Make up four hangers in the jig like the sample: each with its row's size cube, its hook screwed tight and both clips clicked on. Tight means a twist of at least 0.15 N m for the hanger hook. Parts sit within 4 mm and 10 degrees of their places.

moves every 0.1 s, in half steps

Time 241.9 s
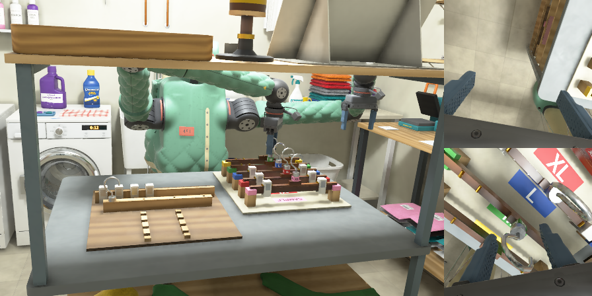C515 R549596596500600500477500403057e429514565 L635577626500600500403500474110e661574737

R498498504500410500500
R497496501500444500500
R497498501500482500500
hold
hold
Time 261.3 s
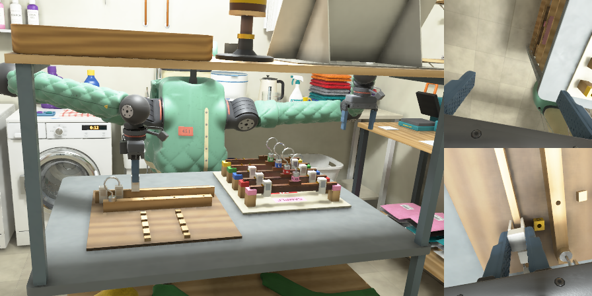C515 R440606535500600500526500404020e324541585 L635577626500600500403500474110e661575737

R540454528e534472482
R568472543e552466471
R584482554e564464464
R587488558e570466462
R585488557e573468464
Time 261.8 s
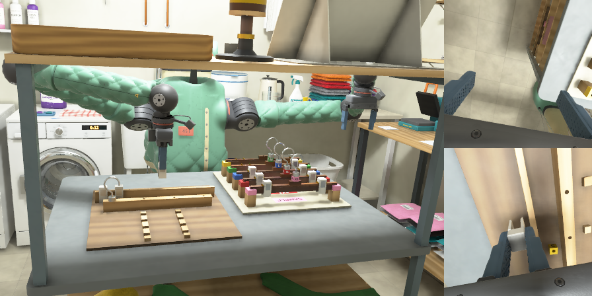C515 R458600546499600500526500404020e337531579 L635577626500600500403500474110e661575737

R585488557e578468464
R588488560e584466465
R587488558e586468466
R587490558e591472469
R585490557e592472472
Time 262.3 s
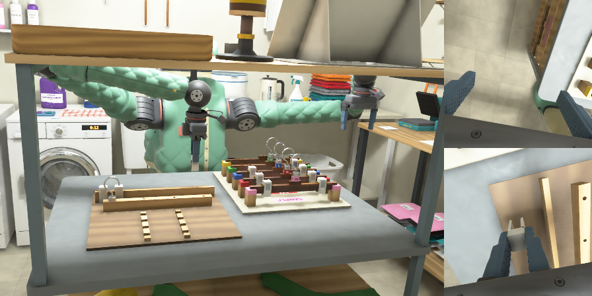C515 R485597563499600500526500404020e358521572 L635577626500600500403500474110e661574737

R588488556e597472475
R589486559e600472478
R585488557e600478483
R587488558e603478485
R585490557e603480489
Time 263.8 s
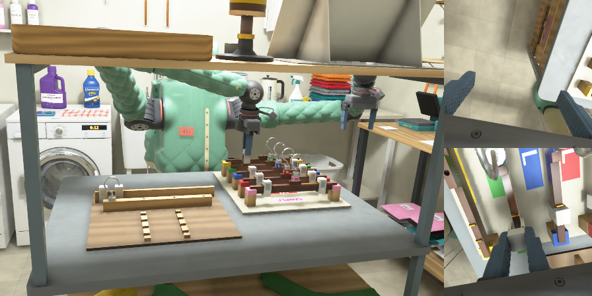C515 R527597589500600500526500404020e406509567 L635577626500600500404500474110e661574737

R498526504
R496532503
R497532501e517516489
R497532501e519514490
R498532504e520518488
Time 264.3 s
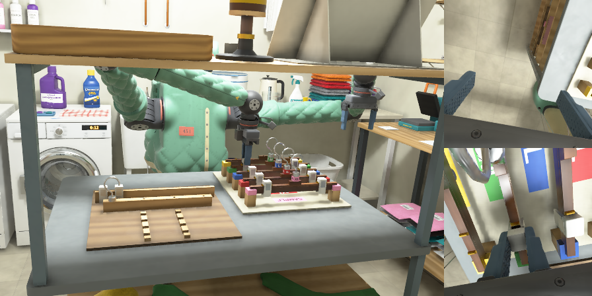C515 R527607589500600500527500404020e409512564 L635577626500600500404500474110e661574737

R498528504e517520489
R497524501e515518490
R497526501
R497524501
R497512501
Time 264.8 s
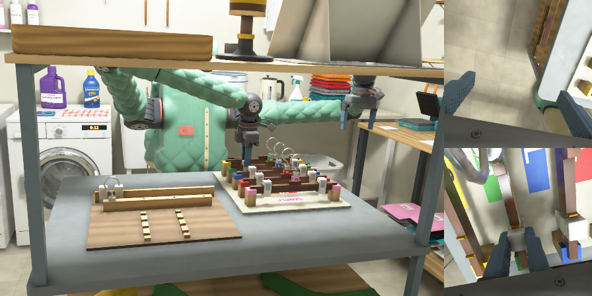C515 R527608589500600500527500404020e409513564 L635577626500600500403500474110e661574737

R497500501
R497496501
hold
R498496504
hold
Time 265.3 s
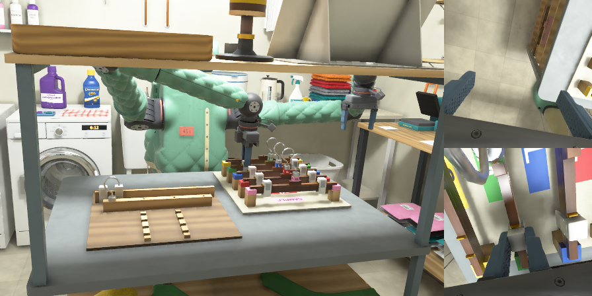C515 R527608589500600500527500404020e409514564 L635577626500600500404500474110e661574737

R499496502500500500514
hold
hold
hold
hold
R496496503
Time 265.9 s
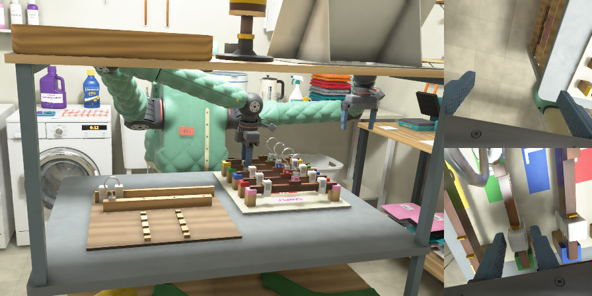C515 R527608589500600500527500404034e409514564 L635577626500600500404500474110e661574737

R496492503
R497474501
R493456496500498500500e492488507
R467456480498486499500e462498503
R439470461498474499500e434520492
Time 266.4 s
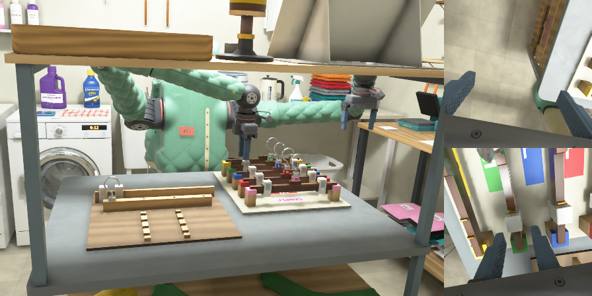C515 R522600586500600499534499406034e404512565 L635577626500600500403500474110e661574737

R422484447500466500500e418534488
R417492442502462501500e417540490
R419494443500462500500e418542493
R420494446500464500500e418540497
R416494444500462500500e420542501
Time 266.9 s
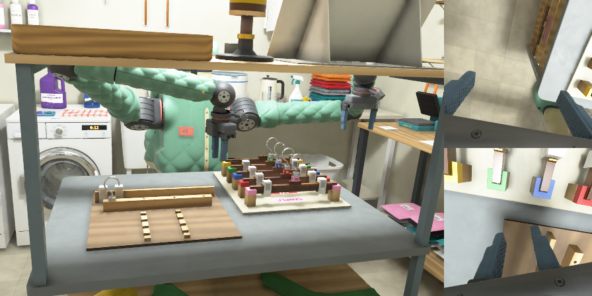C515 R500598570500600501565500424034e378521564 L635577626500600500404500474110e661574737

R416496444499462502500e421542503
R417496442499462502500e424540507
R417496442500462500500e426540511
R416494441500462500500e427540513
R415494443497462501500e432540516
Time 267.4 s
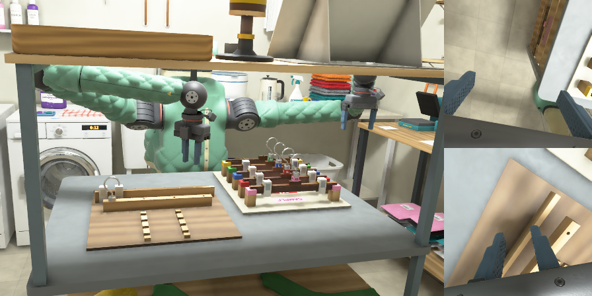C515 R478598554500600500588500452034e354532568 L635577626500600500403500474110e661574737

R416494444498462499500e438538519
R417496442500462500500e442536519
R419496443499464502500e448536517
R416500444499462502500e448536520
R416508444500462500500e453534520
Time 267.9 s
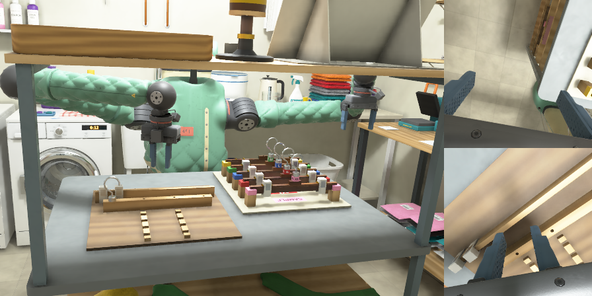C515 R455598538500600500599500486034e336542575 L635577626500600500403500474110e661575737

R417516442500462500500e456536519
R422534447500464500500e463542514
R430556453498468499500e466544513
R452566467498478499500
R471570482499488502500
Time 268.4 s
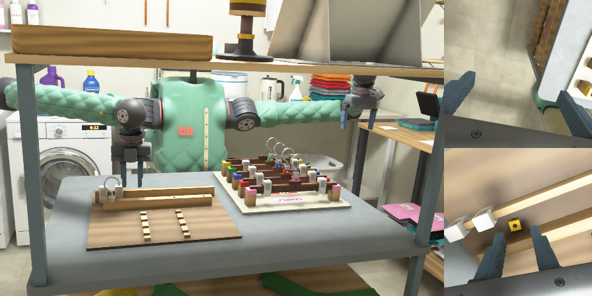C515 R439609526501600500599499513034e324552581 L635577626500600500404500474110e661575737

R488558493
R496540500
R499516502498500499500
hold
hold
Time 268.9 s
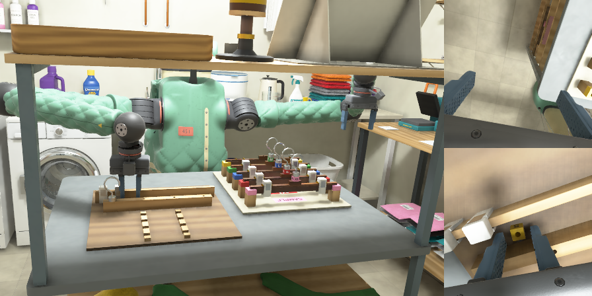C515 R437619525500600500599500515034e323557580 L635577626500600500403500474110e661575737

hold
R497498501
R497504501
R496508503500498500500
R496508503
R497508501
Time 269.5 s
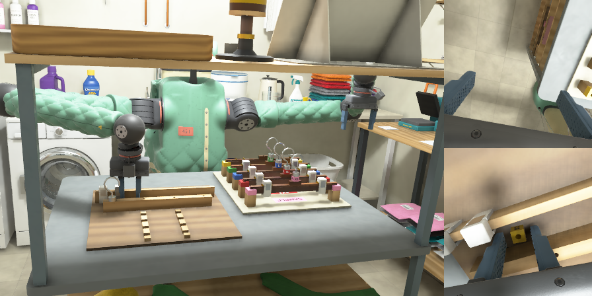C515 R437620526500600500599500516034e323557580 L635577626500600500403500474110e661575737

R499510502e508498493
R499510502
R497508501
hold
hold
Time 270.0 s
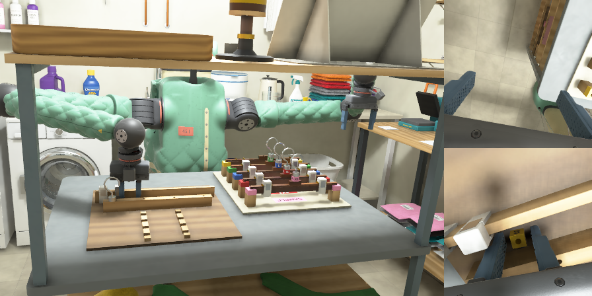C515 R437623525500600500599500516034e323558580 L635577626500600500404500474110e661575737

R499498502
hold
R499498502500500500466
hold
hold
hold
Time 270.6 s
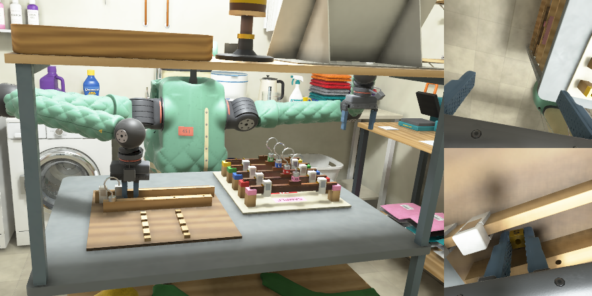C515 R437623525500600500599500516017e324558580 L635577626500600500403500474110e661575737

hold
hold
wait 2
R498474504
R504450509
R529442527
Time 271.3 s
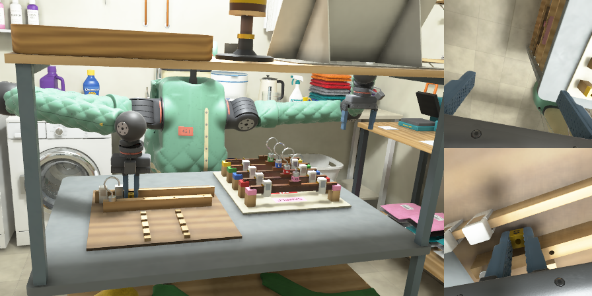C515 R439617527500600500599500515017e324556580 L635577626500600500404500474110e661575737

R556448548500498500500e536466479
R574462562500496500500e550466470
R580476567e555474466
R583484569501498498500e560474464
R583484569501498498500e567472463
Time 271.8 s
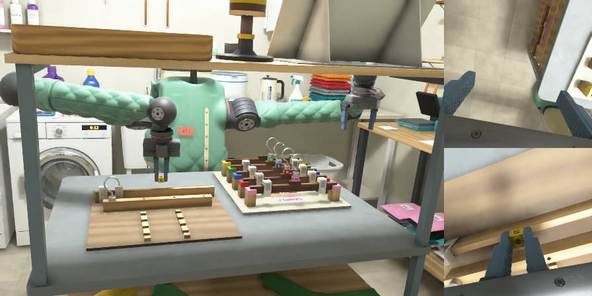C515 R460609544500600500598500518017e335547573 L635577625500600500403500474110e661575737

R581484570501496498500e570478462
R582484571e577476462
R581486570500498500500e581472464
R581484570500498500500e586472466
R582484571e589474468
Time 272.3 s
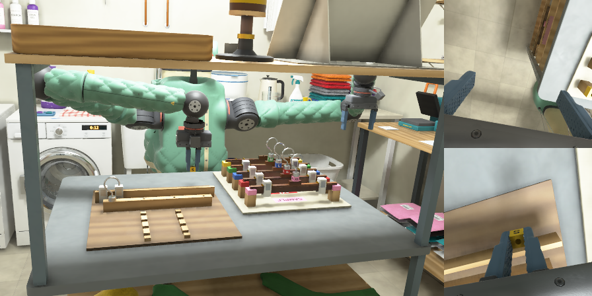C515 R483605563500600499598501520017e355539565 L635577626500600500403500474110e661575737

R581486568501496498500e595476471
R583486569e598474473
R581484568501498498500e601476477
R581484570500498500500e603476480
R581484570500498500500e605478486
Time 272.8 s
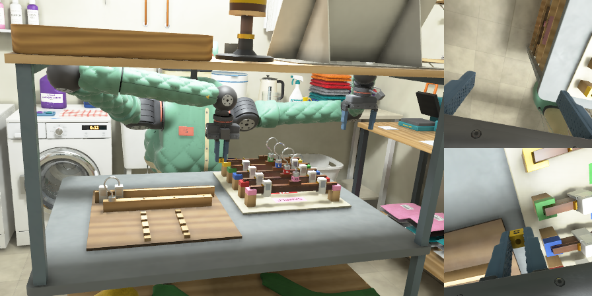C515 R506602581499600500597501522017e381530559 L635577626500600500403500474110e661574737

R582484571501498498500e608478489
R581486570501496498500e606480493
R582484571e610482497
R581486568e612484503
R581486568501498498500e612486507
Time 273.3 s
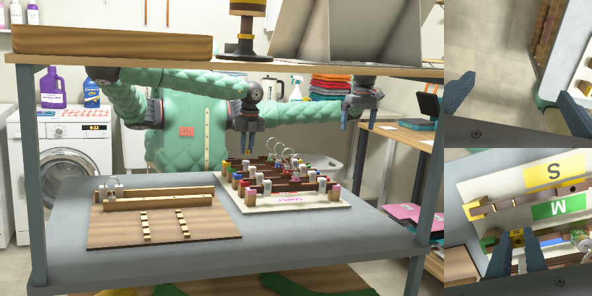C515 R530598600500600500597501525017e409523559 L635577626500600500403500474110e661574737

R579486569501496498500e608488510
R569494562e600494512
R556502548e583502510
R531514528e554514501
R510522512e530518495
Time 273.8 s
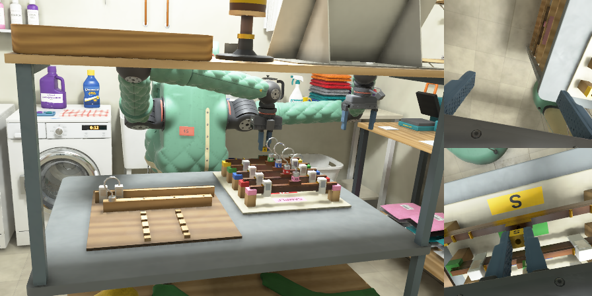C515 R545600612500600500597500526017e431520562 L635577626500600500403500474110e661574736

R498516504
R497504501500498500500
hold
hold
hold
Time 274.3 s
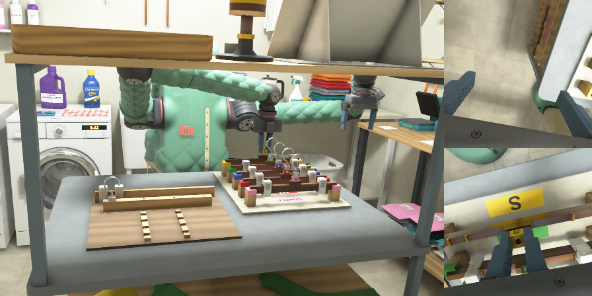C515 R545602612500600500596500527017e432522561 L635577626500600500404500474110e661574737

R497500501
R497504501
R498508504
R498508504
R497504501
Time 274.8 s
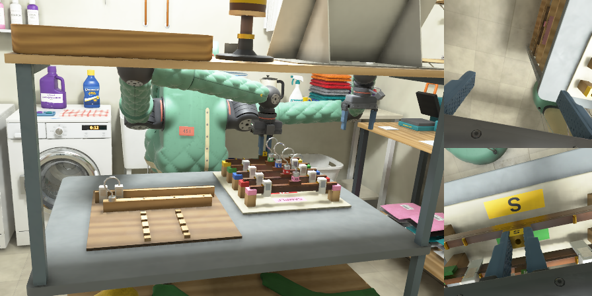C515 R545604613500600500596500527017e433523561 L635577626500600500403500474110e661574737

R497500501
hold
hold
R497498501500500500515
hold
hold
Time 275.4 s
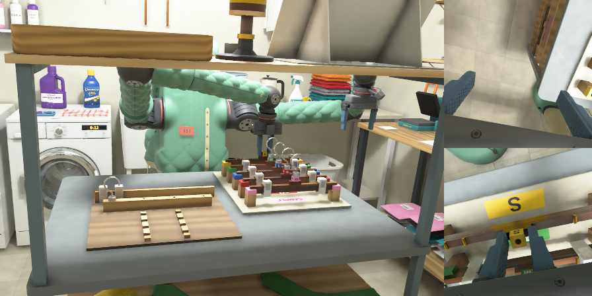C515 R545604612500600500596500527032e433523561 L635577626500600500403500474110e661574737

hold
hold
hold
R496488500
R492468498498502499500
R480458487498508499500e478484504
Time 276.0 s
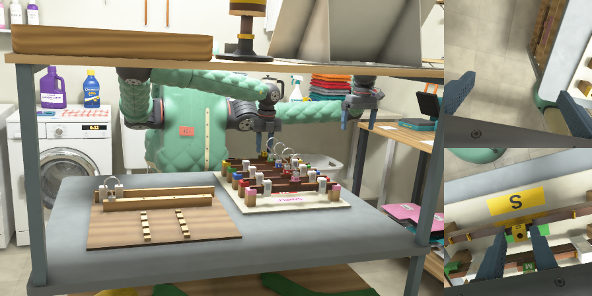C515 R545601612500600500596500526032e431522561 L635577625500600500403500474110e661574737

R451468465500518500500e444488499
R426480443500526500500e413496492
R414490432500530500500e403504491
R414494432500532500500e406508493
R414496432500534500500e403510498
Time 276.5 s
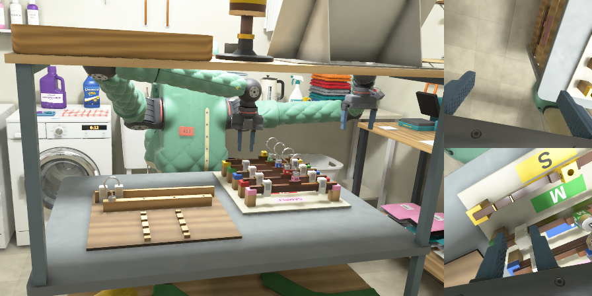C515 R524596595500600500600500499032e407519561 L635577625500600500403500474110e661574737

R418494433500532500500e408508503
R416494433500532500500e406512507
R415494434500532500500e411514509
R414496432499532502500e413516510
R414496432499532502500e418516513
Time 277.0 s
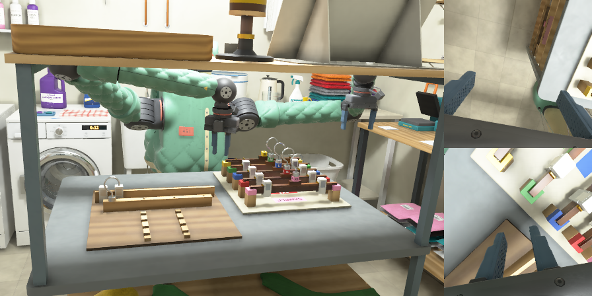C515 R501596576500600500595500469032e379522564 L635577626500600500403500474110e661574737

R412496431500532500500e418518518
R414496432500532500500e422520519
R416494433499532502500e428520521
R416494433499530502500e430520521
R414494432500532500500e433522523
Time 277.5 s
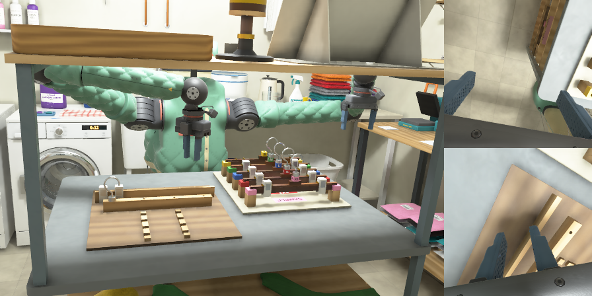C515 R478595557500600500581500442032e355527571 L635577626500600500403500474110e661575737

R414496432500532500500e438522523
R414496432499532502500e443522522
R414494432497532501500e448522522
R414496432498532499500e448522525
R414496432500532500500e454522523
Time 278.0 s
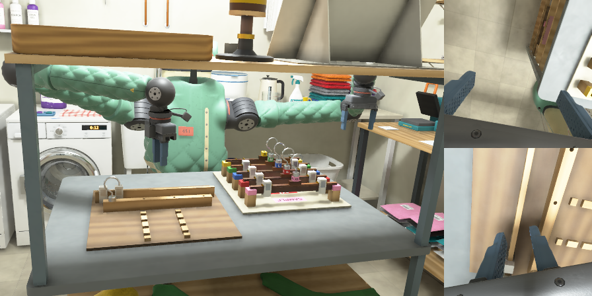C515 R455595538501600500560500420032e336533579 L635577626500600500403500474110e661575737

R414496432499532502500e463522519
R414494432499534502500e466520518
R414496432500532500500e468518517
R415500434500530500500e472518514
R425506442499528502500e479518509
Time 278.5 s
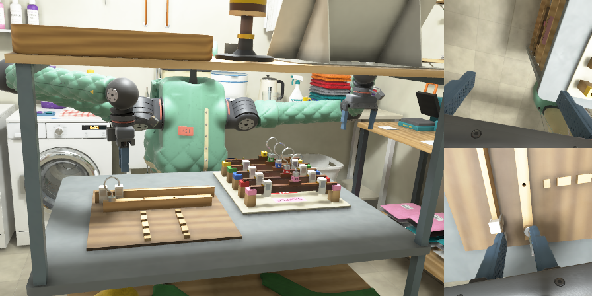C515 R432595519500600501533500406032e325538586 L635577626500600500404500474110e661575737

R444520456499522502500e490518502
R473538479e499518493
R492550494498504499500e501520489
R497554501e504520488
R496552503e507518488
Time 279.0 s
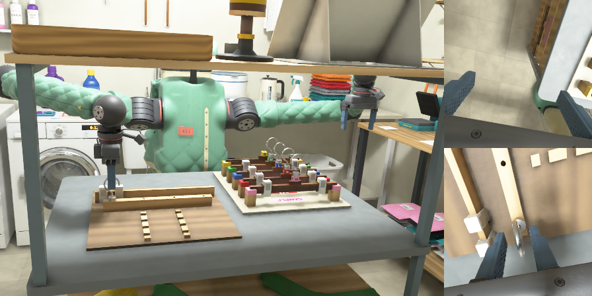C515 R427607515500600500526500403032e322543586 L635577626500600500403500474110e661575737

R496538503
R499524502
hold
hold
hold
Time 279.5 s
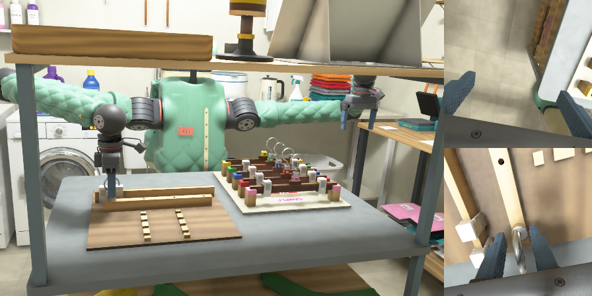C515 R427612515500600500526500403032e322545585 L635577626500600500403500474110e661575737

hold
R498498499500498500468
hold
R500498500500500500500
hold
hold
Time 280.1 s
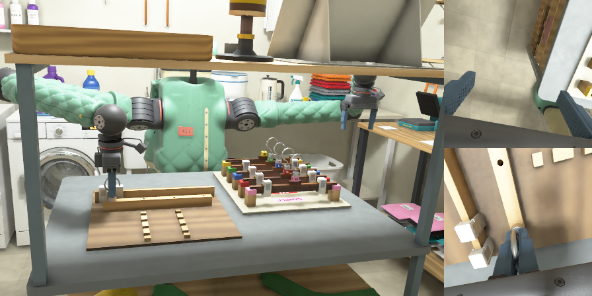C515 R427612514500600500526500404004e322545585 L635577626500600500403500474110e661575737

hold
R497476501
R499452502
R500436504
R508438511e515474497
